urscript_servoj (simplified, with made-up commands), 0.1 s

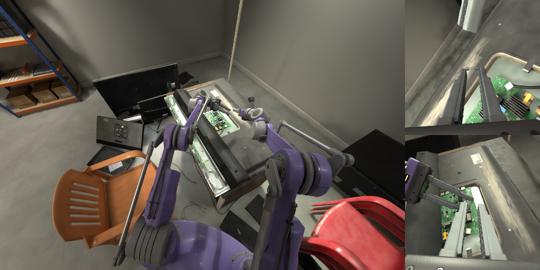R joints -8 40 120 40 40 145, 733 28 218, 66 51 -54, 47 -85 -22, 17. L joints 7 66 105 56 76 61, 765 77 162, 29 -77 -56, -89 -1 -45, 19. Torso joints 329. Camera 27 23 846, 57 19 -80, 32 -95 0
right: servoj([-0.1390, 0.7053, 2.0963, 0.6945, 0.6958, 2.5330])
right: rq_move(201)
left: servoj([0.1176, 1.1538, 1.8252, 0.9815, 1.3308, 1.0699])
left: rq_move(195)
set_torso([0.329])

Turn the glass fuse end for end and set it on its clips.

right: servoj([-0.1478, 0.7670, 2.1273, 0.7633, 0.6486, 2.6644])
left: servoj([0.1349, 1.1639, 1.8546, 1.0671, 1.3494, 1.2858])
left: rq_move(254)
